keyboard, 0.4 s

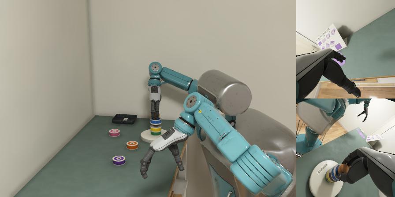R 32 653 1883, 0 100 0, -13 0 -99, 27, tips 16 25 124, 22 66 125, 4 67 125. L 39 567 1124, 0 100 0, 96 0 28, 96, tips 15 12 123, 21 -106 124, 4 -106 125. Base. Camera 773, 0 29 96, 100 1 0

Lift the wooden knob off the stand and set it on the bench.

R> d1 r2 q27 x15
